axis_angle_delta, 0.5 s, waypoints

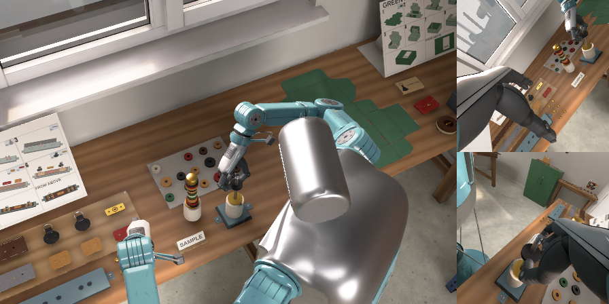R 352 -113 168, -34 12 -93, 33 94 0, 19, tips 17 23 106, 17 70 108, 6 44 66. L 382 272 354, 0 0 -100, -71 70 0, 96, tips 15 12 123, 21 -106 124, 4 -106 125. Base. Camera -52 675 1558, 29 -51 -81, -84 -54 4

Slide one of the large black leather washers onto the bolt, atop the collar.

right position: -0.2 -0.1 -7.2; rotation: -0.36 -0.92 -0.16 0.1; gripper: 1.5; thumb: 0.0 0.1 -0.1; index: 0.1 -0.5 -0.2; middle: 0.0 0.0 0.0
left position: 0.0 0.0 -0.1
base: 0.0 0.0 0.0
